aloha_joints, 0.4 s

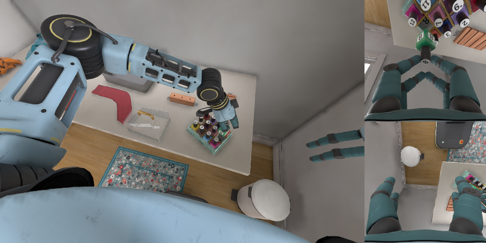R joints 134 96 -116 135 -80 107 131, 315 -367 292, 0 0 -100, 0 100 0, 112, tips 19 -66 131, 19 66 131, -19 66 131, -19 -66 131. L joints 98 17 -112 100 92 -38 -85, 435 -121 174, 10 -49 -86, 98 21 -1, 15, tips 19 16 130, 19 -15 130, -19 -6 127, -19 7 127. Torso joints 771. Base. Camera 120 -13 639, 51 14 -85, 23 -97 -2
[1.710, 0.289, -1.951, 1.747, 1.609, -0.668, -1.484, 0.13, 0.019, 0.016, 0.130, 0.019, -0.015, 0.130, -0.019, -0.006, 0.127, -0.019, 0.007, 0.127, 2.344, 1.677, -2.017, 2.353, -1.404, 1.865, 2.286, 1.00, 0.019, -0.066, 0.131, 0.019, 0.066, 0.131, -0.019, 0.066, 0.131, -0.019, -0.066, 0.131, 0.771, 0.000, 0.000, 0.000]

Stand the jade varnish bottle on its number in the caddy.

[1.615, 0.256, -1.993, 1.671, 1.588, -0.612, -1.566, 0.00, 0.019, 0.008, 0.127, 0.019, 0.000, 0.125, -0.019, -0.003, 0.126, -0.019, 0.003, 0.126, 2.338, 1.682, -2.025, 2.358, -1.415, 1.857, 2.284, 1.00, 0.019, -0.066, 0.131, 0.019, 0.066, 0.131, -0.019, 0.066, 0.131, -0.019, -0.066, 0.131, 0.775, 0.000, 0.000, 0.000]
